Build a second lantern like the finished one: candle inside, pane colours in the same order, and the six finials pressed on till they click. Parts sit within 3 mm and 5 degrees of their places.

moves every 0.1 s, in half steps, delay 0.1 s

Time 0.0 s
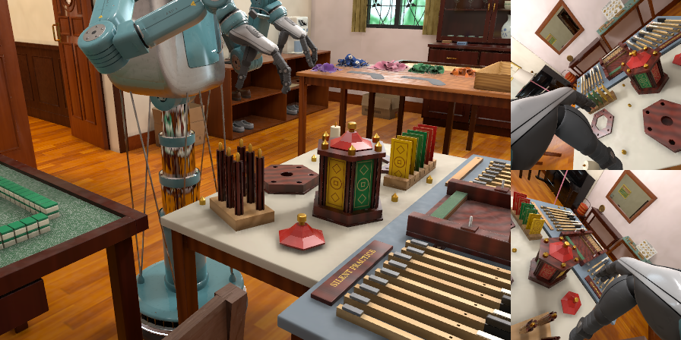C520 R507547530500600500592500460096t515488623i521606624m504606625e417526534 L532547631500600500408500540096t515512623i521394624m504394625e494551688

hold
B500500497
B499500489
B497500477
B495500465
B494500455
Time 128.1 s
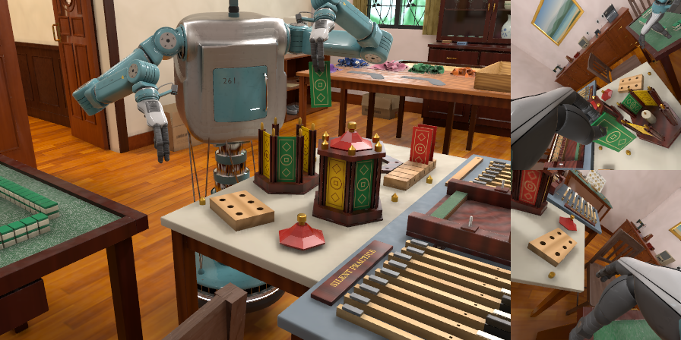C520 R437597562500600500535500406096t515488623i521606624m504606625e373572626 L543549612506600493520506598000t515462624i521448625m504448625e601538664

L411518500498484499500e452450442
L430526502498488501500e460462459
L453526502e473474476
L475520500500496500500e487480489
L489512499e493486496
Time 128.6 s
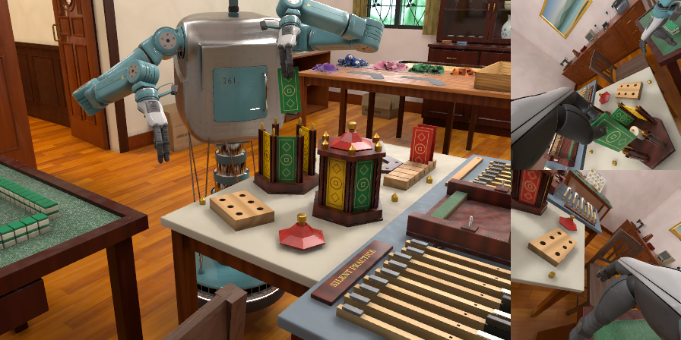C520 R437597562500600500535500407096t515488623i521606624m504606625e373572626 L524554612508599492509507599000t515462624i521448625m504448625e592528654

L496504499
hold
hold
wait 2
L500502500
hold
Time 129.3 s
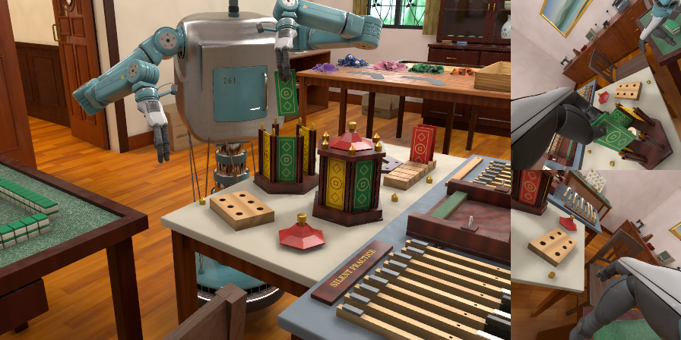C520 R437597562500600500535500407096t515488623i521606624m504606625e373572626 L524555612508599492508507599000t515462624i521448625m504448625e592528654

hold
hold
hold
L499502498
L499512498500502500500
L500520500
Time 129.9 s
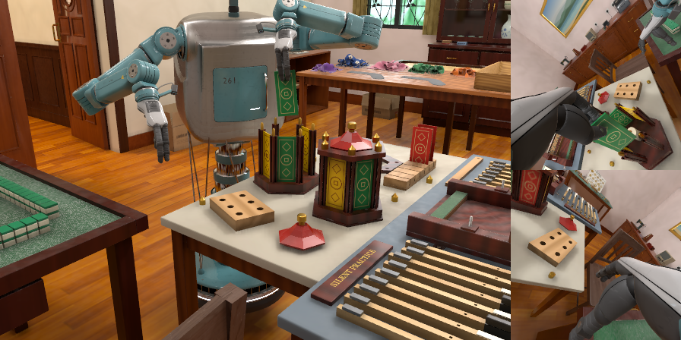C520 R437597563500600500535500407096t515488623i521606624m504606625e373572626 L524556612508599492508507599000t515462624i521448625m504448625e592528654

L502522499
L500522500
L500520500t501493498i499505498m500504498
L500514500
L500508500
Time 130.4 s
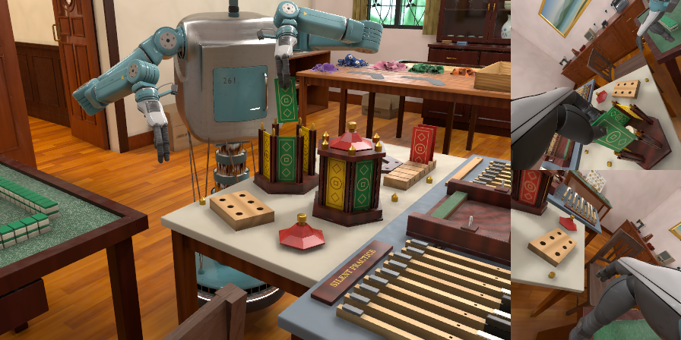C520 R437597562500600500535500407096t515488623i521606624m504606625e373572626 L524561612508599492509507599000t515462624i521448625m504448625e592532654

hold
L496502499
L492504500
hold
hold
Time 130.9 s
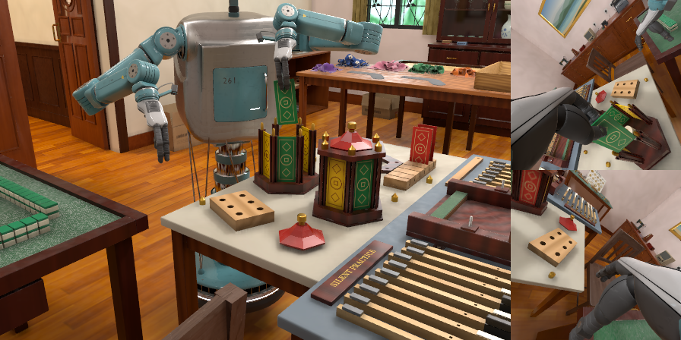C520 R437597563500600500535500407096t515488623i521606624m504606625e373572626 L523562612508599492509507599000t515462624i521448625m504448625e592532653

L504504501501500502500
L506506500501500504500
L510510499500500508500
L512510499501500510500
L516510500501500510500
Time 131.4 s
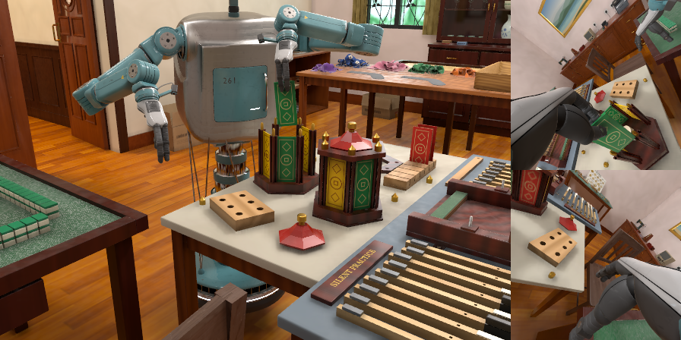C520 R437597562500600500535500407096t515488623i521606624m504606625e373572626 L524564612503600493509507599000t515462624i521448625m504448625e595535656

L514508498500500508500
L510504499500500506500
L504502499
hold
hold
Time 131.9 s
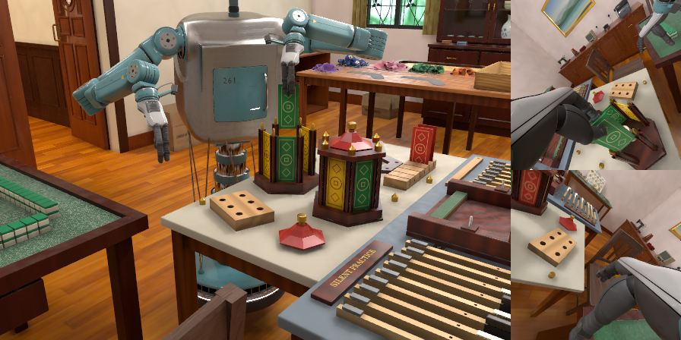C520 R437597563500600500535500407096t515488623i521606624m504606625e373572626 L526565612499600493509507599000t515462624i521448625m504448625e598537660

hold
L500512500
L500526500t500495499i500503499m500502499
L500544500t500496499m500501499
L500554500i500502499
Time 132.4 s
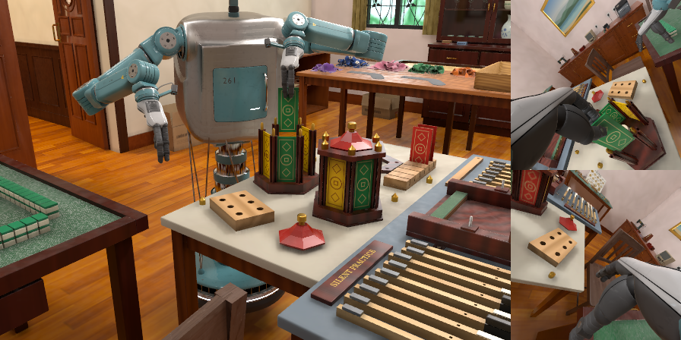C520 R437597563500600500535500407096t515488623i521606624m504606625e373572626 L526570611499600493509507599000t515463625i521448625m504448625e598541660

L500560500500502500500t500497499
L500562500i500502499
L500562500
L500562500e503530512
L500560500501502502500
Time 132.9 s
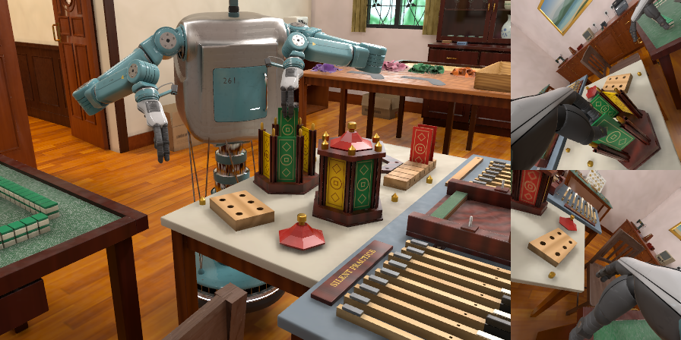C520 R438597563500600500535500407096t515488623i521606624m504606625e373572626 L526586611499600493510507599000t515463625i521448625m504448625e598550663

L500558500t500497499m500501500
L500548500i500502500
L500534500
L500518500
hold
